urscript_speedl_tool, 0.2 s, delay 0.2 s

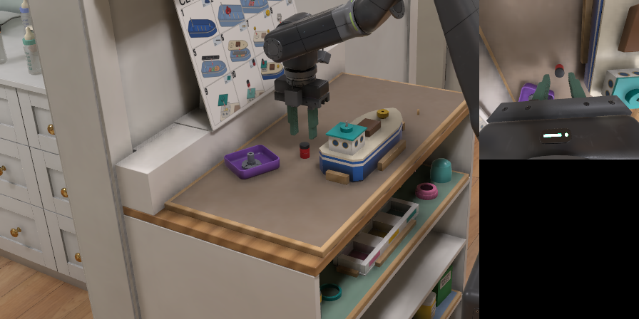R 79 777 1578, 0 100 0, 83 0 -56, 36. Base. Camera 857, -4 47 88, 100 8 0

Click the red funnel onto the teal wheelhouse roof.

speedl(in_tool([0.000, 0.000, 0.006, 0.00, 0.00, 0.00]), a=5)
rq_move(173)
set_base([0.000, 0.000, 0.00])
